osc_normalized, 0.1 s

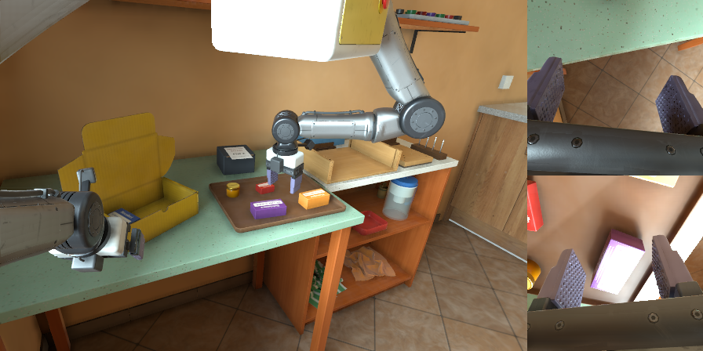R 119 -231 88, -2 -10 -100, -99 15 0, 68. L 227 258 122, 38 -52 -76, -80 -59 0, 94. Base. Camera -209 522 485, 42 -80 -42, -87 -49 6

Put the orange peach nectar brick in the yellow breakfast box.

[-0.107, -0.122, -0.012, -0.001, -0.007, -0.156, -0.45, 0.000, 0.000, 0.000, 0.000, 0.000, 0.000, -1.00, 0.000, 0.000, 0.000]
